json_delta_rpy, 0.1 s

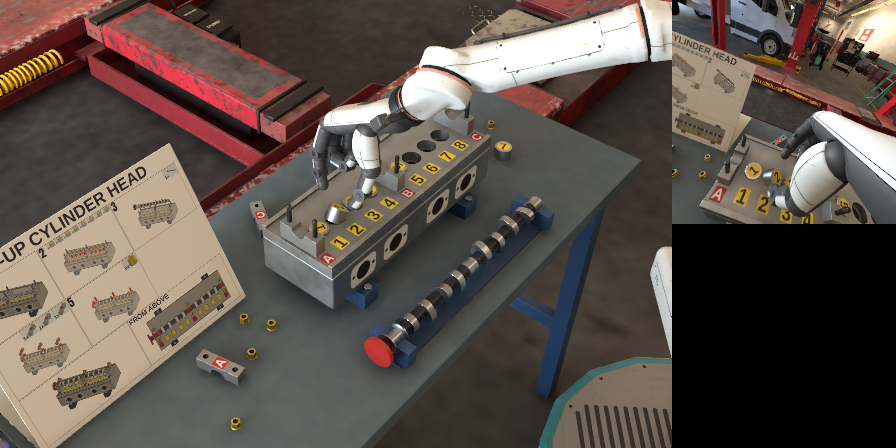R 761 -33 186, 17 20 -97, 75 -67 -1, 31, tips 21 30 176, 22 102 178, 9 62 105, -14 57 94, -30 56 85. Base. Camera 691 1104 1178, 5 -73 -68, -100 -7 0

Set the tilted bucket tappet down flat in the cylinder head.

{"arm": {"position": {"x": -0.9, "y": 0.1, "z": -7.1}, "rotation": {"roll": -0.5, "pitch": 0.0, "yaw": 0.5}, "grip": 0.21, "thumb": {"thumb_x": 0.0, "thumb_y": 2.3, "thumb_z": 0.0}, "index": {"index_x": 0.2, "index_y": -2.3, "index_z": 0.0}}}
